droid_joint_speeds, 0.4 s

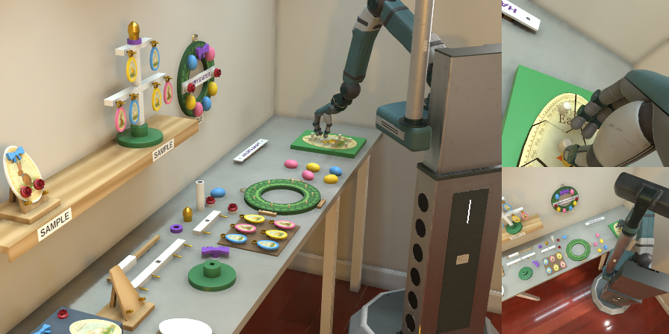R joints -20 49 117 -25 2, 544 193 58, 2 2 -100, 95 32 2, 18, tips 15 30 124, 24 63 126, 6 63 126. Torso joints 682. Base. Camera -1917 1357 1046, 87 -31 -39, -33 -94 1

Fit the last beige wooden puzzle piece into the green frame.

[0.11, -0.37, 0.34, -0.04, -0.01, 0.12, 0.001, -0.093, -0.001, -0.001, 0.093, -0.001, 0.000, 0.088, 0.002, 0.000, 0.000, 0.000, 0.000]
